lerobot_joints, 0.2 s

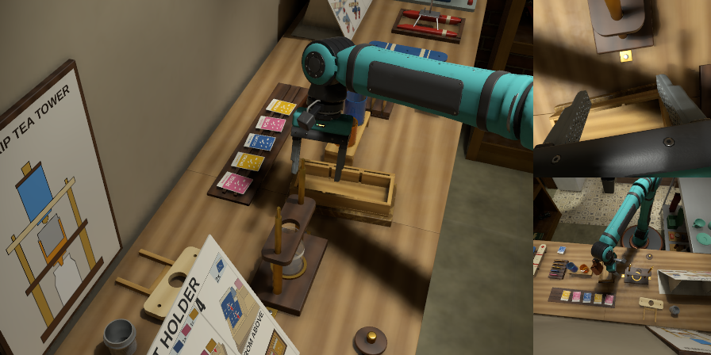R joints -19 5 96 14 87 59, 623 256 149, -21 19 -96, 66 75 0, 76. Base. Camera -120 723 918, 67 -32 -67, -43 -90 0
{"j1.pos": -19.4, "j2.pos": 4.9, "j3.pos": 96.3, "j4.pos": 14.3, "j5.pos": 86.6, "j6.pos": 59.1, "grip.pos": 69, "forward.pos": 0.0, "left.pos": 0.0, "turn_left.pos": 0.0}

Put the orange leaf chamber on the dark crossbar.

{"j1.pos": -20.1, "j2.pos": 3.7, "j3.pos": 97.1, "j4.pos": 3.9, "j5.pos": 81.3, "j6.pos": 54.9, "grip.pos": 69, "forward.pos": 0.0, "left.pos": 0.1, "turn_left.pos": 0.0}
